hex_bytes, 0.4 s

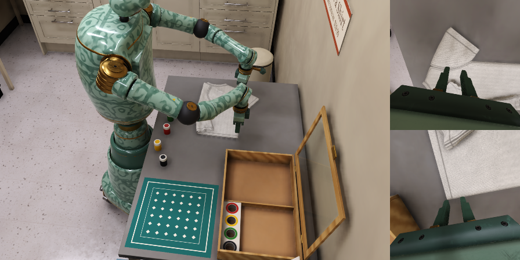R 185 1212 1178, -1 100 0, 14 0 99, 26. L 227 1191 1428, -4 100 4, -34 3 -94, 27. Base. Camera 1261, -1 72 69, 100 1 0

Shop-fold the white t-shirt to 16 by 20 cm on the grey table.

7E98078B88197E782AC2EA1C78286C76A9F8AC3C19800800800
